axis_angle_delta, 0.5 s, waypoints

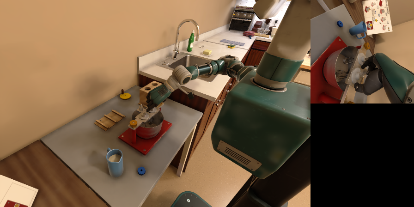R 451 -28 155, 47 0 -88, 0 100 0, 29, tips 15 16 124, 15 78 125, 6 43 73, -10 39 64, -22 40 59. Base. Camera 49 450 627, 51 -63 -58, -75 -66 7

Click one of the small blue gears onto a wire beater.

position: -2.4 2.9 4.0; rotation: 0.69 -0.27 -0.67 0.3; gripper: 2.9; thumb: 0.0 0.0 0.0; index: 0.0 0.0 0.0; middle: 0.0 0.0 0.0; ring: 0.0 0.1 0.1; little: 0.0 0.0 0.0
base: 0.0 0.0 0.0
